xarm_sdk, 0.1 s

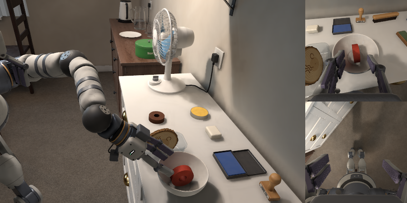R 343 4 1091, 0 0 -100, 0 -100 0, 120. L 699 218 901, 63 45 -63, 58 -81 1, 56. Camera 889 -194 1371, -44 73 -52, 84 54 5
right.set_servo_cartesian([343.2, 4.2, 1090.9, -179.9, 0.0, -0.1])
right.set_gripper_position(850)
left.set_servo_cartesian([698.7, 218.5, 901.2, 179.2, -50.8, 36.3])
left.set_gripper_position(398)

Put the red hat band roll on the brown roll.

left.set_servo_cartesian([712.6, 228.4, 887.2, 179.1, -51.0, 36.5])
